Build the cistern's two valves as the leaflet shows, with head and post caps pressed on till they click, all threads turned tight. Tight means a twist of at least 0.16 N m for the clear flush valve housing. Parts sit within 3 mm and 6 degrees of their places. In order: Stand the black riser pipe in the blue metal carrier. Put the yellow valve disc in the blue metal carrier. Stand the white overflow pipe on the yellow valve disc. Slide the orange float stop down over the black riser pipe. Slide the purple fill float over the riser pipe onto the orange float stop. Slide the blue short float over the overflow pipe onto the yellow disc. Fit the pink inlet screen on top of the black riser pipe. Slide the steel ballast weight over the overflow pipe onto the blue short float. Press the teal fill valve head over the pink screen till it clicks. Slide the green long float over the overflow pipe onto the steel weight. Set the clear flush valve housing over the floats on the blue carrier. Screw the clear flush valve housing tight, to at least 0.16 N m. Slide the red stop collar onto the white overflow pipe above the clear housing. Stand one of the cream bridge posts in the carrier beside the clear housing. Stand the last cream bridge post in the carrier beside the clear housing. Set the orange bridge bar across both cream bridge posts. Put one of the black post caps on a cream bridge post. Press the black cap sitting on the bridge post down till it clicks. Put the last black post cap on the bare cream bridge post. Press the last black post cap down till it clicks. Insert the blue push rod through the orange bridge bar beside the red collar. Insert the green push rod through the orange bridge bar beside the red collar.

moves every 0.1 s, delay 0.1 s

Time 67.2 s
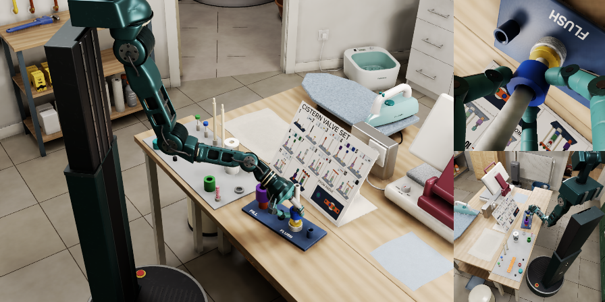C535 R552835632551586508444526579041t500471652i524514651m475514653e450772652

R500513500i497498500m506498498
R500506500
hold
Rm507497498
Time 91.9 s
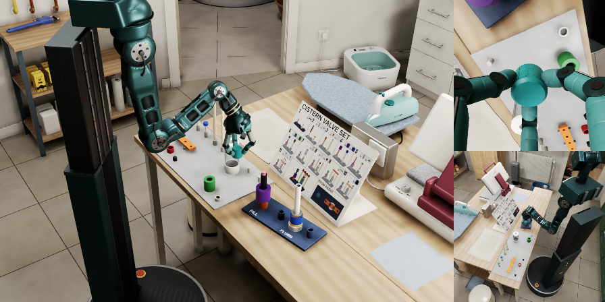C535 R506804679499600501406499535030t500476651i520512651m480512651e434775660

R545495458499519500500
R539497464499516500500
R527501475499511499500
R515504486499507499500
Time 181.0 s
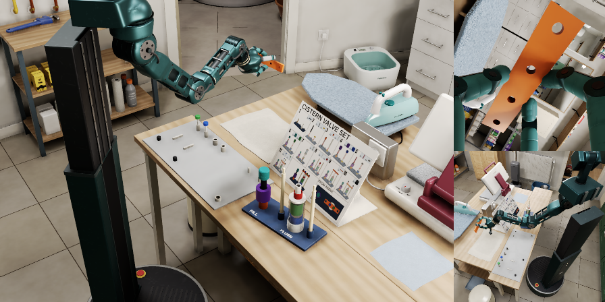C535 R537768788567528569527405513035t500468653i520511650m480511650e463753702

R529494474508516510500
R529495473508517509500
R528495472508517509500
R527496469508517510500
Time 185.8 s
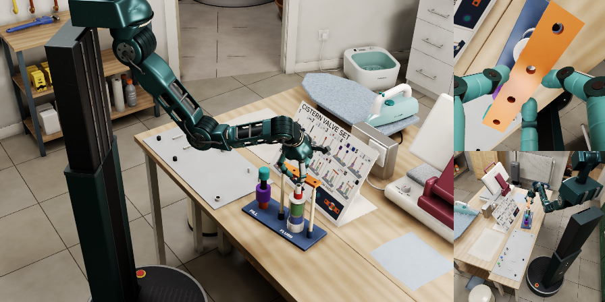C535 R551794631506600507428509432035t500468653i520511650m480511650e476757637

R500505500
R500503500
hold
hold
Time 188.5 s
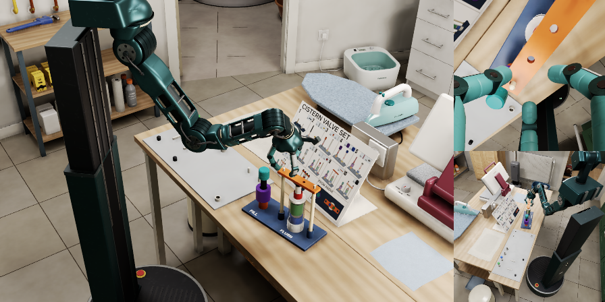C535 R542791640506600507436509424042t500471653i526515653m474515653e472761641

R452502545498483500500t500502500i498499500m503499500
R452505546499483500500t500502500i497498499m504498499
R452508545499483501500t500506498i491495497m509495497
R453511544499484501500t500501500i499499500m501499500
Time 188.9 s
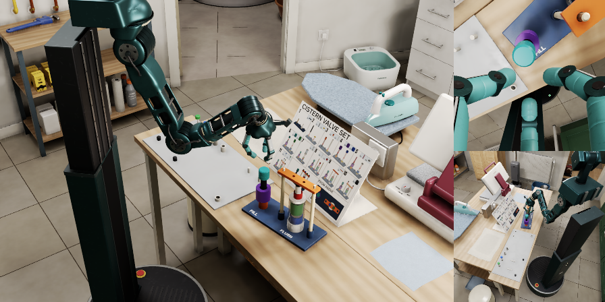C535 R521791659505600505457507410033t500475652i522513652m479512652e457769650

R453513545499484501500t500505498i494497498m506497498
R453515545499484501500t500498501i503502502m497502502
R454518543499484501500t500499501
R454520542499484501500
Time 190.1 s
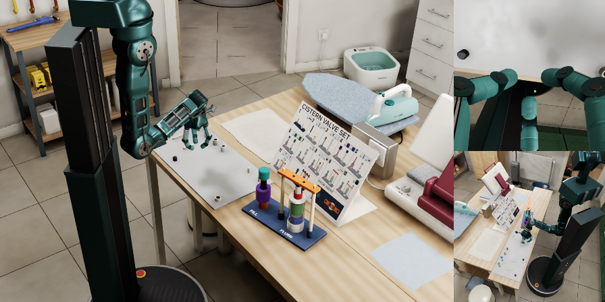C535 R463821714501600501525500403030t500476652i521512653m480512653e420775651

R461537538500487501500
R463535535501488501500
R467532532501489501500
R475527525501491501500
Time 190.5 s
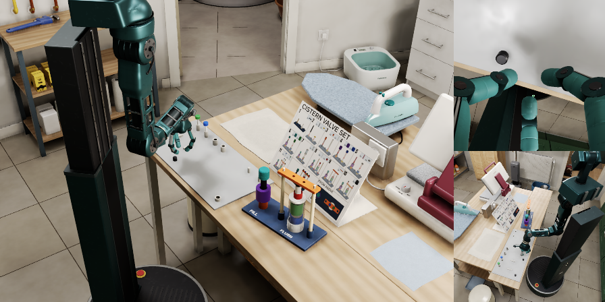C535 R446836730501600500543499410030t500476652i521512653m480512653e425775654

R486519515501495501500
R494511507501498501500
hold
R500501501500500500500
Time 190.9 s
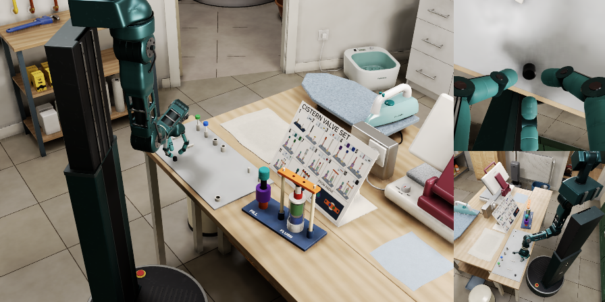C535 R440843736500600500550500413030t500476652i521512653m480512653e427775659

hold
hold
R501503500
R501507500i499500500m501500500
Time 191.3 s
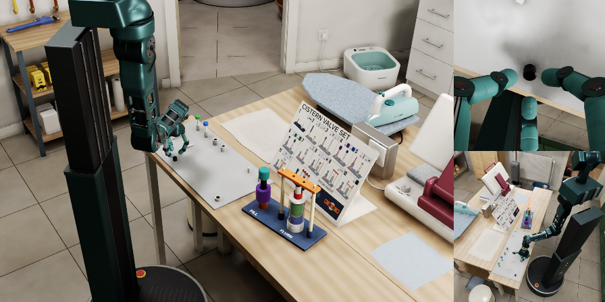C535 R440843736500600500550500413030t500476652i521512653m480512653e427775659

R500512501501500500500t500504499i495497498m505497498
R500514501t500502500i498499500m502499500
R500512500t500505500i496498500m504498500
R500509500i497498501m503498501
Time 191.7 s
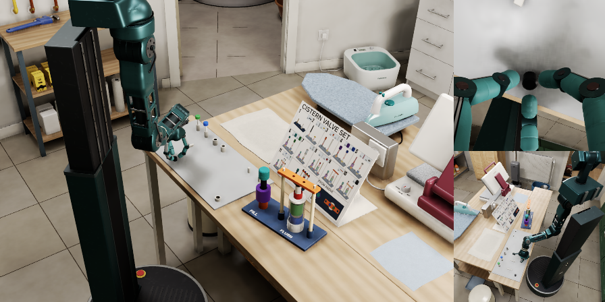C535 R441849736500600500550500413025t500479652i518510652m482510652e428775660

Rt500504500i496498500m504498500
Rt500505500i496498500m504498500
Ri496497500m505497500
Rt500505500i496498500
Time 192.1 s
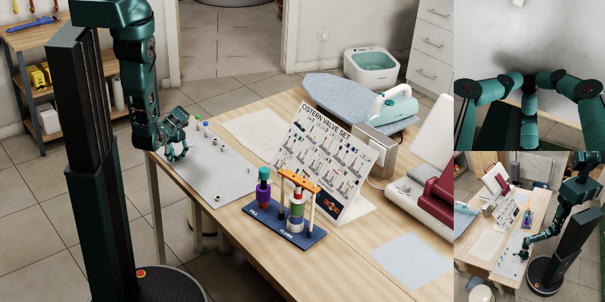C535 R441850736500600501550500413016t500484652i514508653m486508653e428775661

Rt500503498i495497497m505497497
Rt500508495i489494493m510494493
R500500500t500512493i484491489m516491489
R500494500
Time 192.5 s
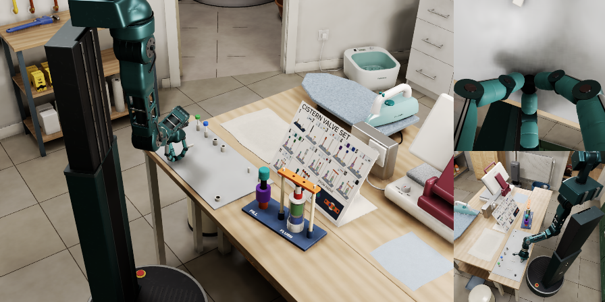C535 R441850736500600500550500413013t500485652i513507652m487507652e428775661

R502486498i485491491
R508477490500503500500
R515470482500507500500
R524466472500511500500
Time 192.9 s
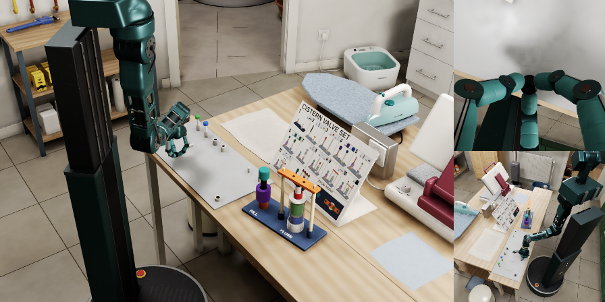C535 R443843733500600501547501412012t500485652i513507652m488507652e427775658

R530466464499513500500
R533466461499514500500
R535467460499514500500
R536469460499515500500
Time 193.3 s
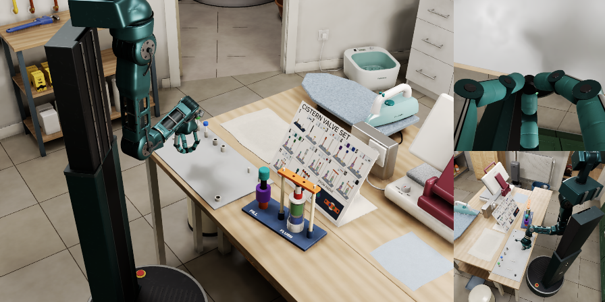C535 R456827718500600501529501404012t500485652i513507652m488507652e421775649

R537470460499515499500
R538471461499515499500
R538472460499516500500
R540473460499516500500
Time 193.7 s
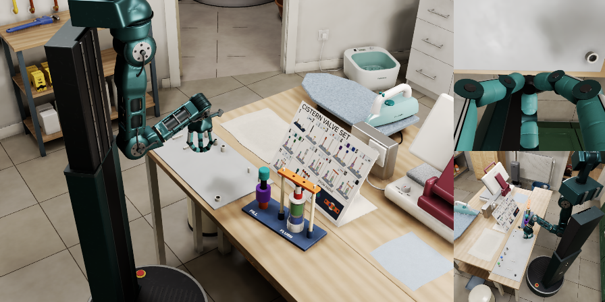C535 R472814700500600501506501400012t500485652i513507652m488507652e417774651

R541475460499516500500
R542476460499516500500
R543477460499516500500
R544479460499516500500
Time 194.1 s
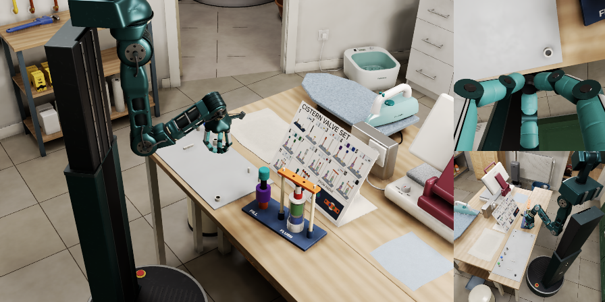C535 R489803682500600501482501402012t500485652i513507652m488507652e425775656

R545480460499516500500
R545482460499517500500
R546484460499517500500
R546485461499517499500
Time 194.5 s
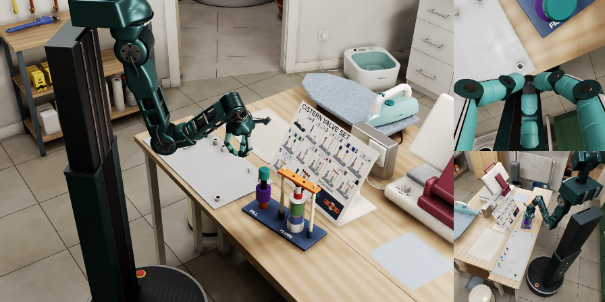C535 R508795665499600501458501409012t500485652i513507652m488507652e443773655

R546487461499517499500
R547489461499517500500
R548491462499517500500
R549493463499517499500
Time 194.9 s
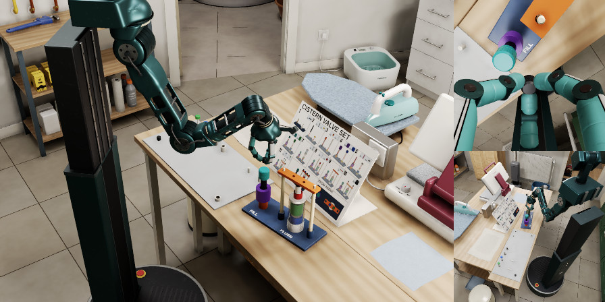C535 R529790647499600501436500423012t500485652i513507652m488507652e461767648

R549495463499517499500
R550498463499517499500
R549499464499516499500
R544500468499515499500
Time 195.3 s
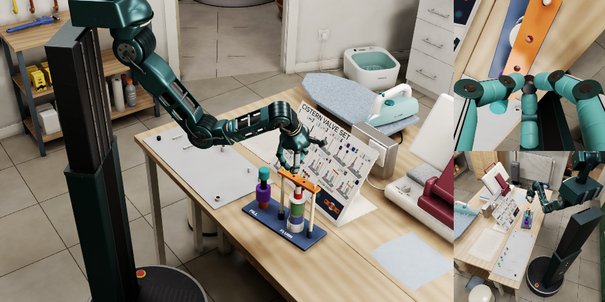C535 R550788631499600500418499442012t500485652i513507652m488507652e477757640

R538502475500513498500
R525505484500508498500t500512494i486491492m514491492
R513506491499504499500
R505504497499502499500
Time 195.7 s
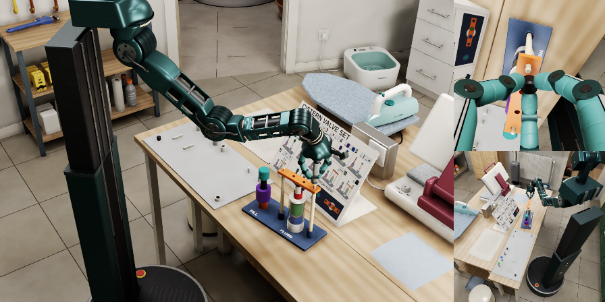C535 R564789621499600501410500456012t500485652i513507652m488507652e487746635

Ri486491492m514491492
Ri486490492m514491492
Ri486490492m514491492
Ri486490491m514491491
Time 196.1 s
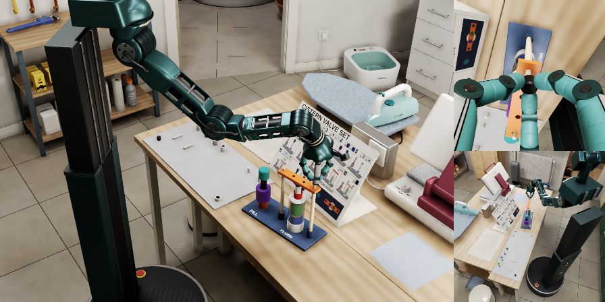C535 R565790620500600500410500457012t500485652i513507652m488507652e488745634

Ri486490491m514491491
R500502501499500500500i486490491m514491491
R500506502498500500500i486490492m514491492
R500509502i487491492m514491492
R500509501i487491492m514491492
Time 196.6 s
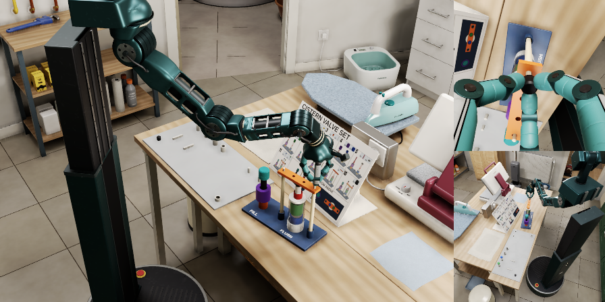C535 R565791620500600499410500457012t500485652i512507652m488507652e487746635

R500508500i486490492m514491492
R500507500i486490492m514491491
R499506500i486490492m514491491
Ri486490491m514491491
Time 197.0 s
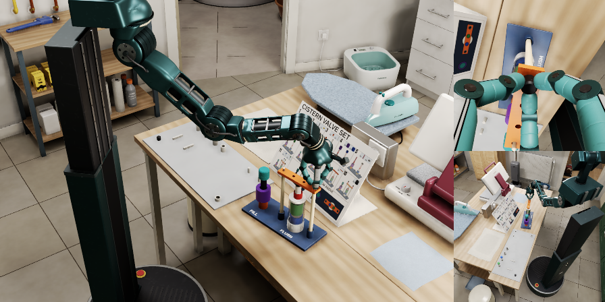C535 R565795621500600498410499457012t500485652i513507652m488507652e487746636

Ri486490492m514491492
Ri486490492m514491492
Ri486490492m514491492
Rt500506497i493495496m507495496
Rt500499500i499500500m501500500
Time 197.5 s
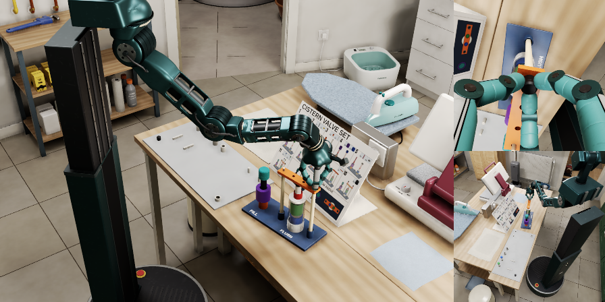C535 R565795621500600498410499457012t500485652i513507652m488507652e487747636

Ri501500500m499500500
Rt500499500i501501500m499501500
Rt500498500i501501500m498501500
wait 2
Ri501501500m499501500
R500497500
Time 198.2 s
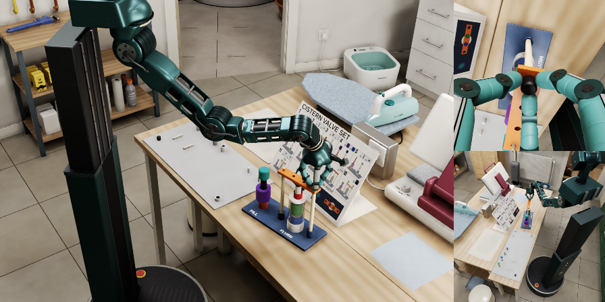C535 R565795621500600498410499457018t500482652i515509652m485509652e487747636

R500494499m499501500
R501492499501500500500t500504500i496497500m504498500
R501491499
R500493500501500500500t500504500
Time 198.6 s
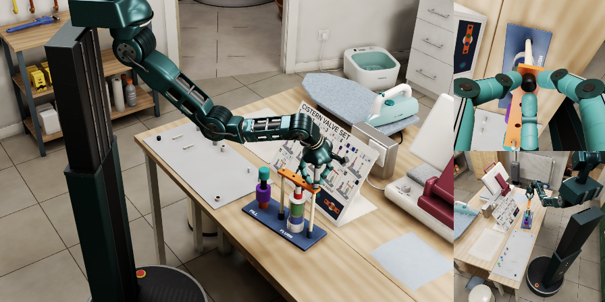C535 R565793621500600499410500457019t500482652i515509653m485509652e487746635

R500497500t500504500i495497500m504498500
R500502500t500504500i495497500m504498500
R500506500t500504500m504498500
R499509500t500504501i495497500m504497500
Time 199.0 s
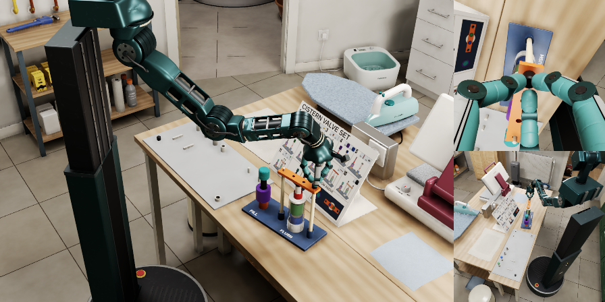C535 R565792620500600500410500457007t500488652i509505653m490506653e487746635

R499511500t500504501i499500500m501500500
R499515500t500505500
R499518500t500506497i491495495m508495496
R499519500t500509494i486492492m513492492
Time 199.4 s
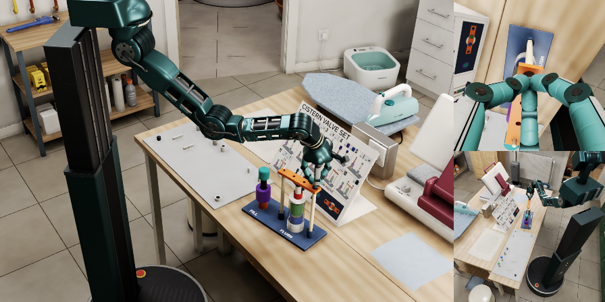C535 R565793620502600499410501457003t500491653i508505653m490506653e487745635

Rt500505496i490494495m509495495
R498519501t500505497
Rt500506497i489494494m510494495
Rt500507497i488493494m511493495
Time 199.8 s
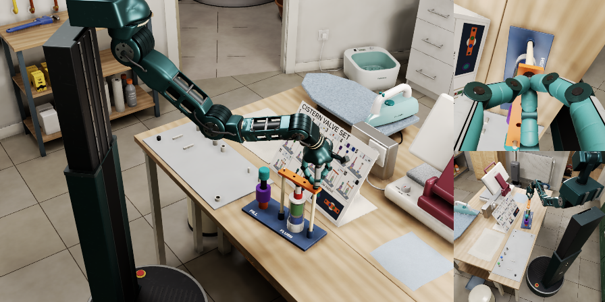C535 R566793620503600499410502457003t500492652i508505653m490506652e488745635

R497515501i487492493m513493494
R497509501t500509496i486492492m514492493
R499503500t500507496i488493493m512493493
R500498500t500501498i495497496m505497496
R499493501t500496500i502501499m499500499
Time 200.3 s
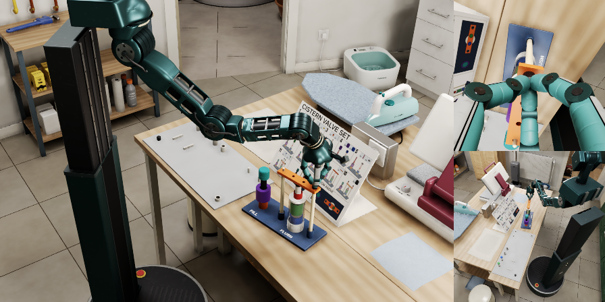C535 R565793620501600500410501457002t500492652i508505653m491505653e487746635

R497487502500499500500t500488501i509505500m492505500
R489486511500496500500t500484502i514508501m487507501
R477491524500492500500t500488501
R467496535500488500500i506504500
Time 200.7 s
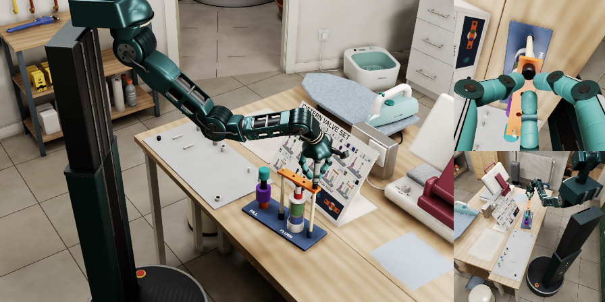C535 R563788622500600500411500455018t500482653i514508652m485508652e486747636

R460498542500485501500m498501500
R457500546500484501500
R456501547501484501500
R455502547501483501500
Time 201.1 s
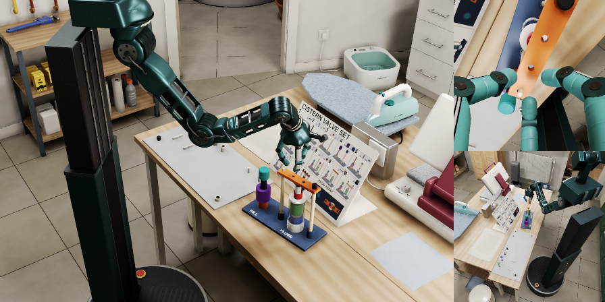C535 R547787640501600499422500437031t500476653i520512652m479512653e475759644

R455504546500483501500
R456506546500484501500
R456507547501484501500
R456508547501484501500
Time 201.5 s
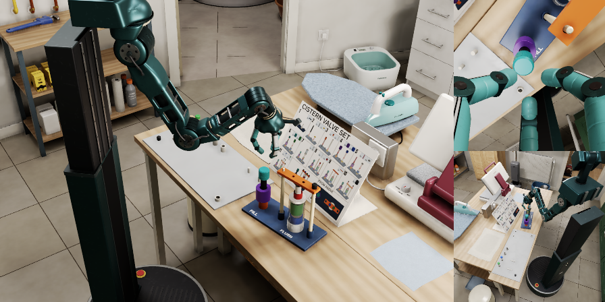C535 R527789660501600499440500420031t500476653i520512652m480512652e462767653

R456509546500484501500
R457511546501483501500
R457512545501483501500
R457514545501484501500
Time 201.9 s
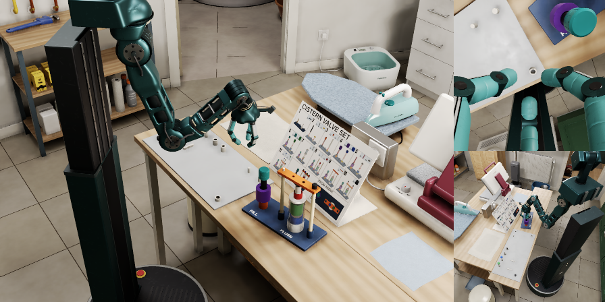C535 R508792680500600499461500408031t500476653i520512652m480512652e447773659

R458515545501485500500
R458516545501485500500
R458517545501484501500
R458518544500484501500
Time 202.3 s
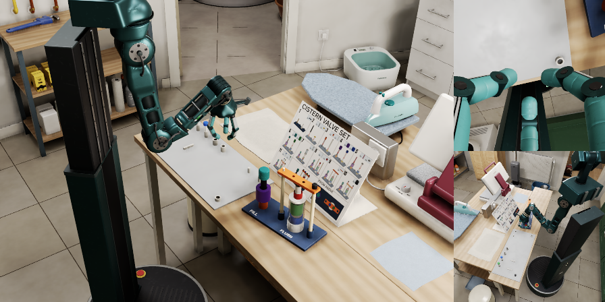C535 R490799700501600500484500401031t500476653i520512652m480512652e434775660

R458519544501485500500
R459521544501485500500
R459522544501485501500
R459523544501485501500
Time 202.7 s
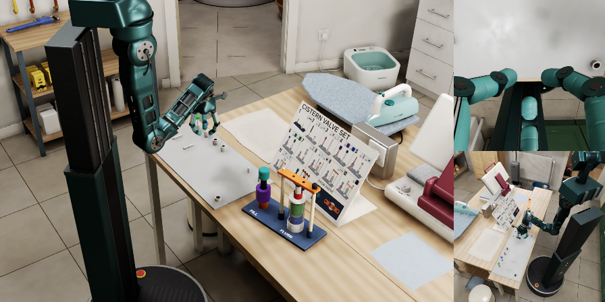C535 R471807719501600499508499400031t500476653i520512652m480512652e429775660

R460524544501485500500
R460525544501485500500
R460526544501485501500
R461527543501485501500
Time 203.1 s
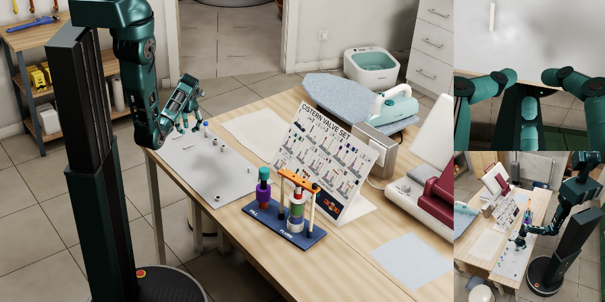C535 R453817738501600499531499405031t500476653i521512652m480512652e430775664

R461528543501485501500
R461529543501486501500
R461529543501486501500
R463528540502487501500
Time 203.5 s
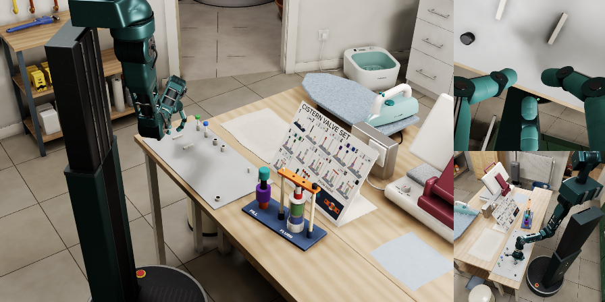C535 R436830757500600499551499414031t500476653i521512652m480512652e431772678

R468526535502488500500
R476521527501491500500
R486515517501495501500
R494509508501498501500
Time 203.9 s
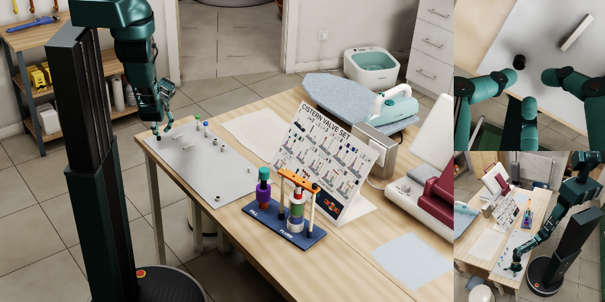C535 R422841771501600499565499424031t500476653i521512652m480512652e429766695

hold
hold
R501500500
hold
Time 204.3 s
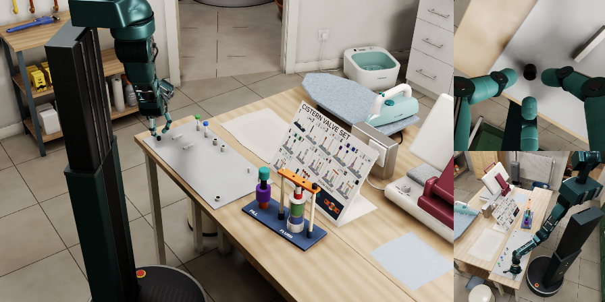C535 R420843773500600500567500426031t500476653i521512652m480512652e429765698

hold
R500503501
R501507501t500501500
R501512500t500505498i495497498m505497498
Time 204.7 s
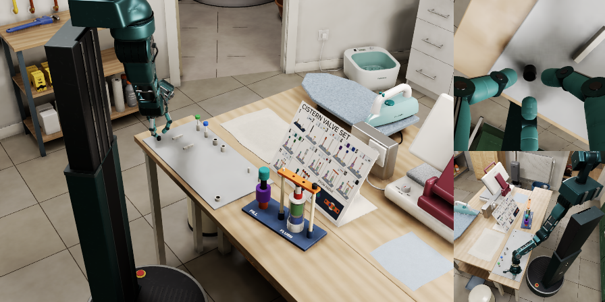C535 R420844774500600500567500426031t500476653i521512652m480512652e429764698

R500514500t500503500i498499500m502499500
R500512500t500505500i496498500m504498500
R500508500
R500504500t500505500i496498500m504498500
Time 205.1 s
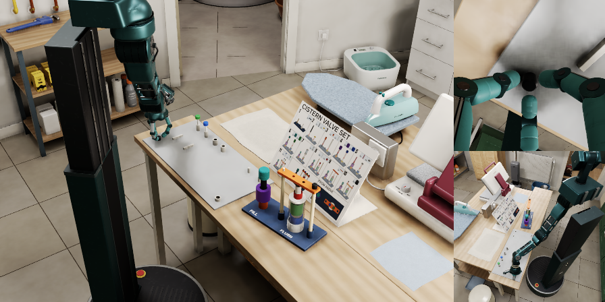C535 R421849774500600500567500426024t500480652i518510652m482510652e429763701

Rt500505500i496498500m504498500
Rt500505500i496498500m504498500
Rt500505500i496498500m504498500
Rt500503498i497498498m504498498
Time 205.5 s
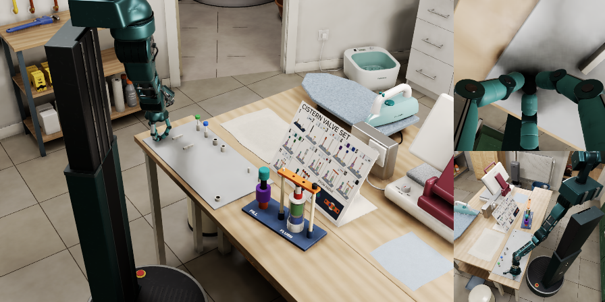C535 R421850774500600500567500426016t500485653i515508653m485508653e429762702

Rt500507495i490494494m510494494
Rt500512493i485491490m515491490
R501494499i484491491m516491491
R504487497500501500500
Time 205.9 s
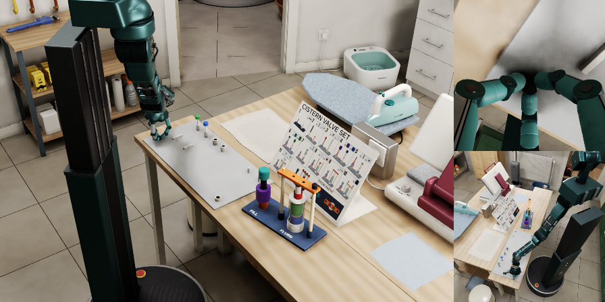C535 R421850774500600500567500426012t500486652i513508652m487507652e429762702

R513483486500505500500
R524481474500509500500
R532477465500513500500
R537475460500515500500
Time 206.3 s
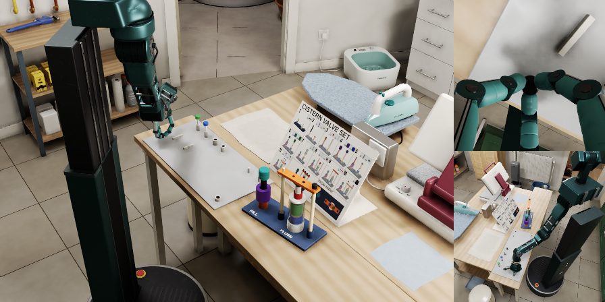C535 R426843768500600500561500421012t500487652i513508652m487507652e430768691

R539475458500516499500
R540475458499516499500
R540475458499516500500
R540476458499516500500
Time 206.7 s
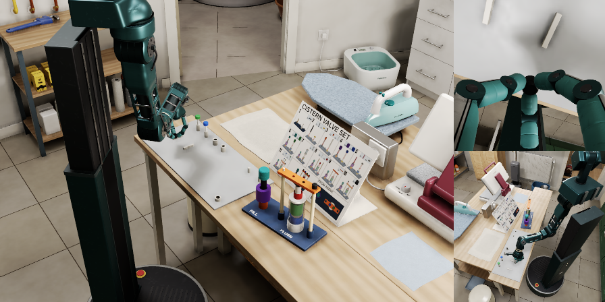C535 R443832750500600501541501409012t500487652i513508652m487507652e431774671

R540477458499516500500
R540477457499516500500
R540478457499517499500
R541478457499517499500
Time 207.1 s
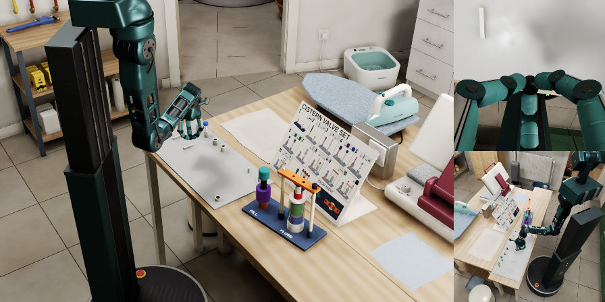C535 R460822732499600501518501402012t500487652i513508652m487507652e428775659

R541479458499516500500
R541480457499516500500
R542480457499517499500
R543481457499517499500
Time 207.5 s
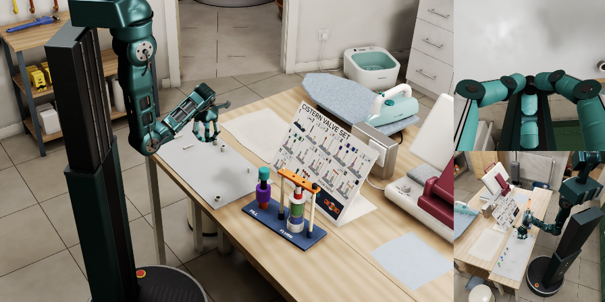C535 R477812713499600501493501400012t500487652i513508652m487507652e426775657

R542482457499516500500
R542482456499516500500
R543482456499517500500
R543483456499517500500
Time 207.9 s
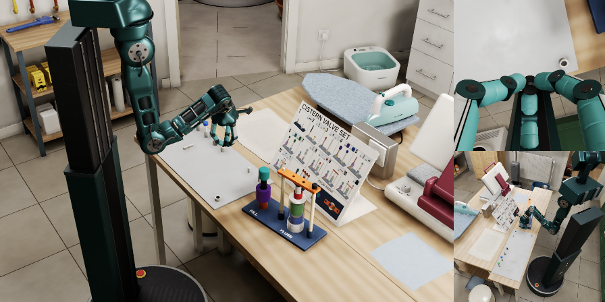C535 R495804694500600501469501405012t500487652i513508652m487507652e433775659

R543484456499517500500
R543485456499517500500
R543486456499517499500
R542486455499517499500
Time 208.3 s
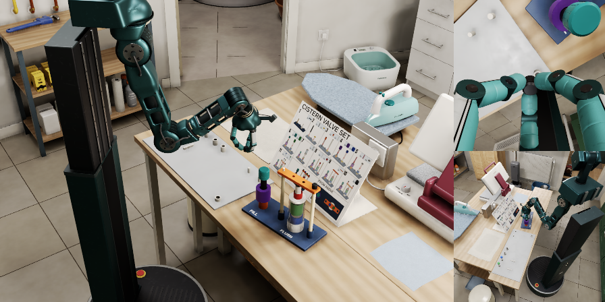C535 R514797675499600501445501416012t500487652i513508652m487507652e447773657

R542486456499517500500
R541487457499516500500
R537490461499515499500
R532492467499513499500
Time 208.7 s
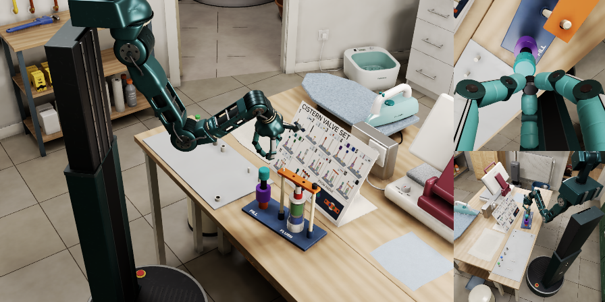C535 R532791655499600501426500433012t500487652i513508652m487507652e463767651

R521497478499508499500
R511502488500504499500
hold
hold
